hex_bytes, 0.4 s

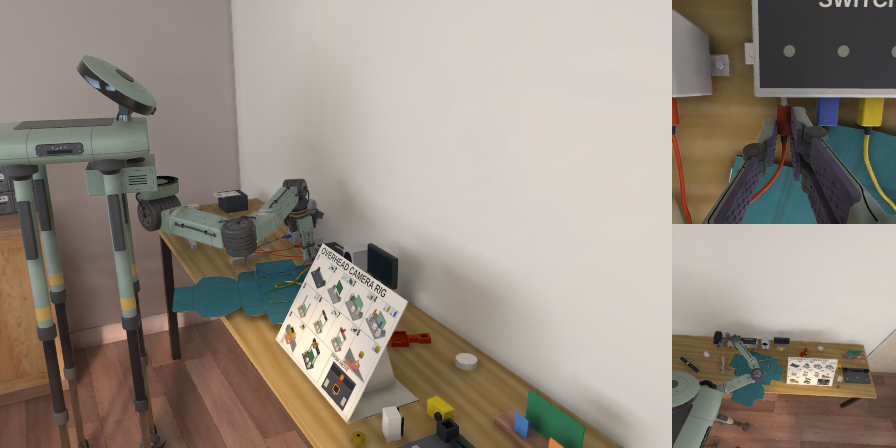R -102 750 1981, 16 98 9, 46 0 -89, 13. Base. Camera 796, 0 31 95, 100 0 0

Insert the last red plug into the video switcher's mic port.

8907FC81F7FE8257FEFF97FC7FF7FF
